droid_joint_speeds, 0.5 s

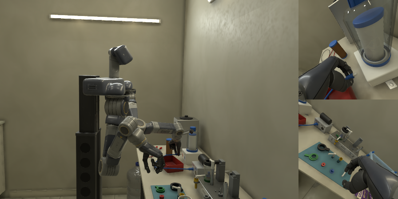R joints 107 13 -42 130 51 -115 -40, 273 -371 192, 0 0 -100, 99 16 0, 23, tips 15 28 124, 24 66 126, 7 66 125, -10 40 66, -21 40 59. L joints -65 60 99 89 -97 -67 86, 445 246 70, 13 4 -99, 21 -98 -1, 10, tips 15 -34 124, 24 -59 125, 6 -59 125, -10 -43 56, -22 -42 51. Torso joints 594. Base. Camera 274 -1431 622, -2 99 -10, 100 3 2

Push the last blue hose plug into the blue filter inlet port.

[0.00, 0.00, 0.00, 0.00, -0.01, 0.00, 0.00, 0.76, 0.000, 0.000, 0.000, 0.000, 0.000, 0.000, 0.000, 0.000, 0.000, 0.000, 0.000, 0.000, 0.000, 0.000, 0.000, 0.05, -0.04, 0.03, -0.15, 0.01, 0.07, 0.07, 1.00, 0.000, 0.009, 0.005, 0.000, -0.003, 0.001, 0.000, -0.005, 0.002, 0.000, 0.000, 0.000, 0.000, 0.000, 0.000, 0.001, 0.000, 0.000, 0.000]
